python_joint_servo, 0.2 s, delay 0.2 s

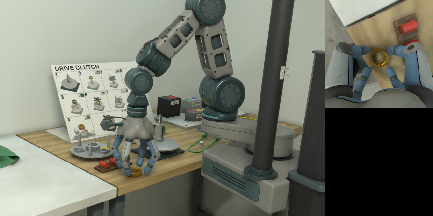R joints -35 -41 11 135 0 34 131, 259 361 848, 0 0 -100, 59 -81 0, 64, tips 0 -41 157, 42 0 157, 0 42 157, -42 0 158. Torso joints 565. Base. Camera -763 976 1315, 80 -55 -23, -55 -83 7
arm.servo_j([-0.615, -0.722, 0.188, 2.365, 0.001, 0.593, 2.281])
arm.gripper.move(0.064)
arm.move_thumb(0.000, -0.041, 0.157)
arm.move_index(0.042, 0.000, 0.157)
arm.move_middle(0.000, 0.042, 0.157)
arm.move_ring(-0.042, 0.000, 0.158)
torso.move(0.565)
base.move(0.000, 0.000, 0.000)

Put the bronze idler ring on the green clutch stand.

arm.servo_j([-0.617, -0.718, 0.231, 2.370, 0.001, 0.543, 2.279])
arm.move_thumb(0.000, -0.042, 0.157)
arm.move_middle(0.000, 0.041, 0.157)
